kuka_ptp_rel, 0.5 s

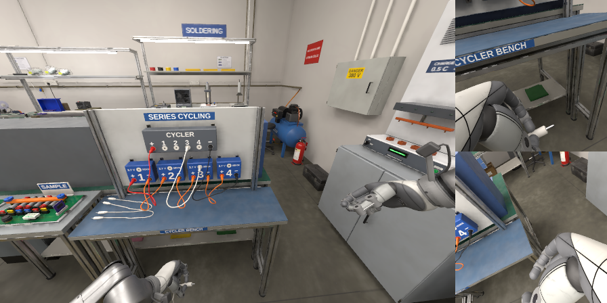R joints 88 126 -96 126 -55 43 -121, 416 -345 1026, 5 82 -58, 77 -40 -50, 10, tips 17 32 122, 18 70 124, 7 47 80, -11 44 72. L joints 7 46 -32 123 -149 56 -125, 442 121 654, -2 -42 -91, -100 6 0, 0, tips 18 -40 123, 20 -60 123, 7 -48 71, -11 -46 63. Torso joints 606. Base. Camera 144 -8 1336, 90 -7 -44, -8 -100 0

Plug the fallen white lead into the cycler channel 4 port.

R: PTP_REL {A1 -0.45, A2 0.13, A3 1.42, A4 -0.09, A5 0.45, A6 0.71, A7 0.32}
R: GRIP(10.3)
L: PTP_REL {A1 0.23, A2 0.23, A3 0.31, A4 0.62, A5 0.36, A6 0.66, A7 0.22}
SET_torso({t1 -3.5})
